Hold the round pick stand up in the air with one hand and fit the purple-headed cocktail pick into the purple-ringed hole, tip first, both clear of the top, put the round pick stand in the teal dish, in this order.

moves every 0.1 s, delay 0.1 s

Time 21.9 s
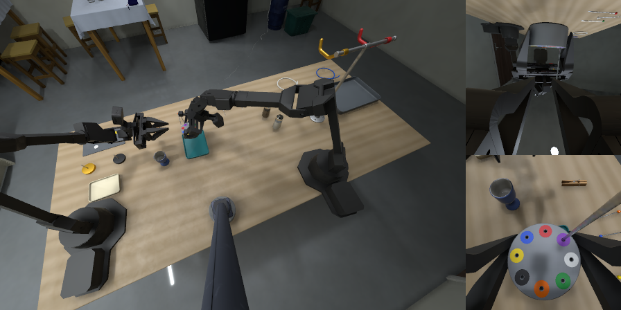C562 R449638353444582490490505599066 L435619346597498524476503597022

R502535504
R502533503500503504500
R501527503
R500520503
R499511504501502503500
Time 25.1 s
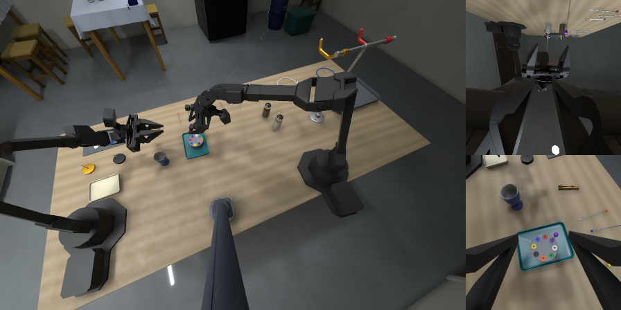C562 R458626354439579490491505599066 L433617343597498524476503597022

R515463500
hold
hold
hold
hold
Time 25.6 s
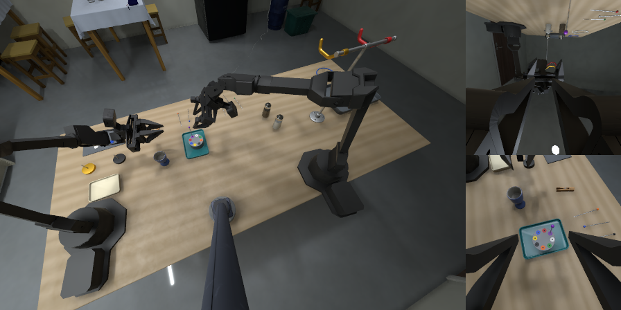C562 R462621354439579490490504599066 L433617343597498524476503597022

hold
hold
hold
hold
hold
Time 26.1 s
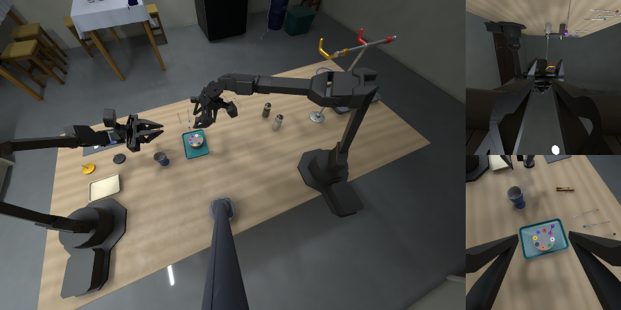C562 R462621354439579490490504599066 L433617343597498524476503597022

hold
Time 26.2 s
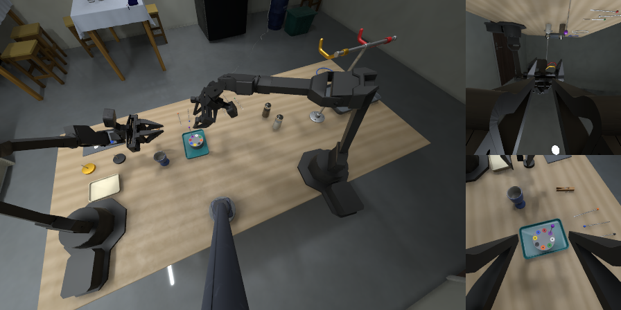C562 R462621354439579490490504599066 L433617343597498524476503597022

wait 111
R501477500
done
